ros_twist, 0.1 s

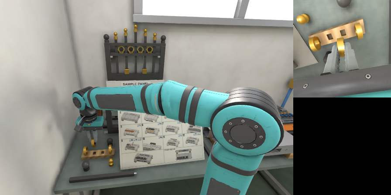R 539 271 106, 2 -1 -100, 41 91 0, 12. Base. Camera -70 323 615, 78 -44 -44, -47 -88 3

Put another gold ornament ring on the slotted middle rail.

twist: {linear: {x: 0.057, y: -0.159, z: 0.198}, angular: {x: -0.09, y: -0.44, z: -1.11}}
gripper: {position: 0.000}
cmd_vel: {linear: {x: 0.000, y: 0.000}, angular: {z: 0.00}}
